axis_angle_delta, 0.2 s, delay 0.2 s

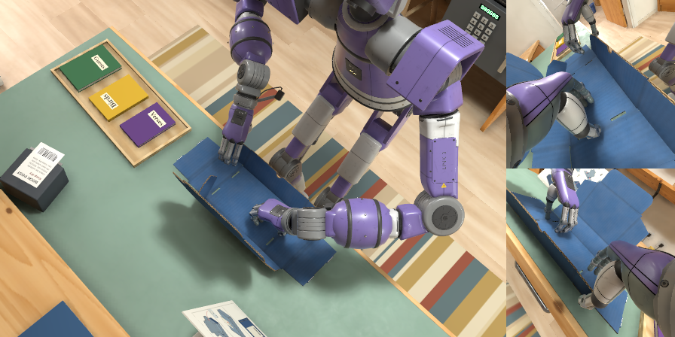R 324 -118 775, 19 9 -98, 88 42 21, 52, tips 15 13 124, 21 80 125, 4 80 125, -13 80 122. L 395 94 752, 1 -1 -100, -2 100 -1, 46, tips 13 -18 124, 21 -79 125, 4 -79 125, -13 -80 121. Base. Camera 961 435 2167, -40 -30 -87, -70 71 7

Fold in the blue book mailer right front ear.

right position: 1.4 0.1 0.6; rotation: 0.01 0.01 1.00 17.1; thumb: 0.0 0.0 0.0; index: 0.0 0.0 0.0; ring: 0.0 -0.1 0.0
left position: -0.3 0.7 -1.3; rotation: 0.57 0.60 0.56 1.0; gripper: 7.1; thumb: 1.0 2.4 0.0; index: 0.0 -0.1 0.0; middle: 0.0 -0.2 0.1; ring: 0.0 0.0 0.0
base: 0.0 0.0 0.0
